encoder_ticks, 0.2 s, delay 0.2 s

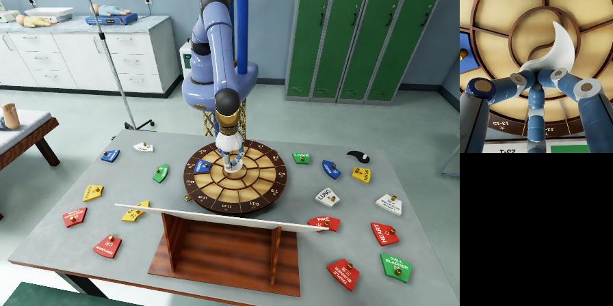R joints -38 52 -8 81 9 50 -41, 513 297 74, -4 -1 -100, 38 93 -2, 7, tips 0 -10 146, 10 5 147, -11 7 146. Torso joints 578. Base. Camera 1088 534 659, -70 -29 -65, -35 93 -3
1617,2641,1961,2965,2147,2616,1585,7,0,-10,146,10,5,147,-11,7,146,578,0,0,2048

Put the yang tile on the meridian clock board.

1614,2665,1970,2960,2151,2593,1587,0,0,-3,142,-2,0,140,-1,1,140,578,0,0,2048
